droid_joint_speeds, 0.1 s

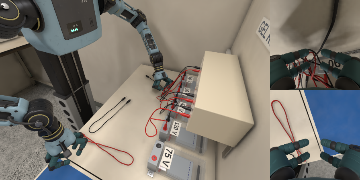R joints 27 93 -77 131 45 -48 165, 280 -342 88, 15 0 -99, -31 -95 -5, 23, tips 19 -20 109, 19 20 109, -19 20 109, -19 -20 109. L joints 30 63 -75 96 51 -21 -82, 452 251 20, 45 -35 -82, 60 80 0, 24, tips 19 20 109, 19 -20 109, -19 -20 109, -19 20 109. Torso joints 884. Base. Camera 591 -441 580, -36 69 -63, 89 45 -2

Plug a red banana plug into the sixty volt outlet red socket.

[0.00, 0.00, 0.00, 0.00, 0.00, 0.00, 0.00, 0.79, 0.000, 0.000, 0.000, 0.000, 0.000, 0.000, 0.000, 0.000, 0.000, 0.000, 0.000, 0.000, 0.00, 0.00, 0.00, 0.00, 0.00, 0.00, 0.00, 0.87, 0.000, 0.000, 0.000, 0.000, 0.000, 0.000, 0.000, 0.000, 0.000, 0.000, 0.000, 0.000, 0.000, 0.000, 0.000, 0.00]
